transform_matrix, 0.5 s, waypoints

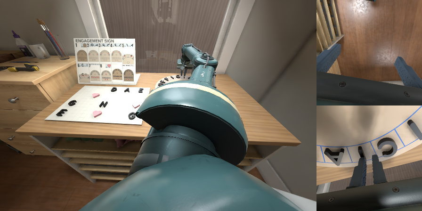R 117 -901 848, 5 -38 -92, 99 15 -1, 14. L 378 177 1135, 0 0 -100, 0 100 0, 110. Base. Head -72 40. Camera 56 -79 1196, 24 -73 -64, -95 -31 0
right matrix: -0.142 0.989 0.048 0.117 0.912 0.149 -0.383 -0.901 -0.386 -0.011 -0.922 0.848; gripper: 0.014
left matrix: -1.000 -0.001 0.000 0.378 -0.001 1.000 -0.002 0.177 0.000 -0.002 -1.000 1.135; gripper: 0.110
base: 0.000 0.000 0.000
head: -1.253 0.701

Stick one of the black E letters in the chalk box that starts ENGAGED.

right matrix: -0.141 0.989 0.048 0.117 0.914 0.149 -0.377 -0.901 -0.380 -0.009 -0.925 0.867
left matrix: -1.000 -0.001 0.000 0.378 -0.001 1.000 0.000 0.175 0.000 0.000 -1.000 1.136
